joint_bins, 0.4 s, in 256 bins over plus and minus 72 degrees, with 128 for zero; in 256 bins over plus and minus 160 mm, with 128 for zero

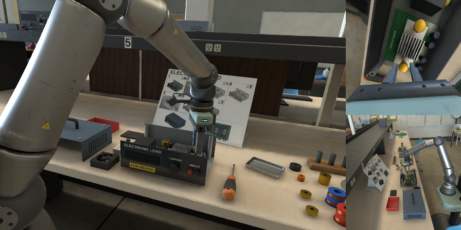R joints 50 20 23 102 -9 59 -137, 455 -252 82, 0 0 -100, 91 40 0, 34. Torso joints 442. Base. Camera -194 -362 388, 91 28 -30, 31 -95 6

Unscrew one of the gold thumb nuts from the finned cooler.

117 127 115 128 133 128 214 78 127 128 128 128
